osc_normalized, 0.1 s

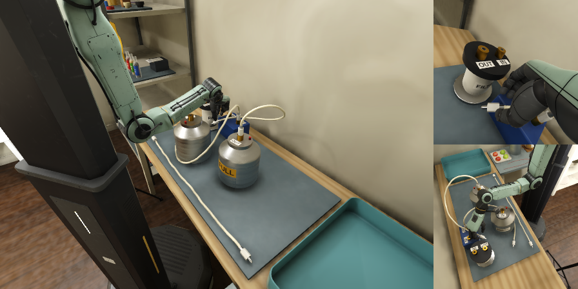R 555 -184 146, 12 8 -99, 98 -14 10, 35, tips 19 29 148, 30 82 150, 9 83 149, -13 49 79. Base. Camera -400 -474 712, 76 24 -61, 29 -96 -2

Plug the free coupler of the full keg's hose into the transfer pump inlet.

[-0.026, -0.034, 0.087, 0.033, 0.016, -0.094, 0.39, 0.000, 0.000, 0.000, 0.000, 0.000, 0.000, 0.000, 0.000, 0.000, 0.000, 0.000, 0.000, 0.000, 0.000, 0.000]
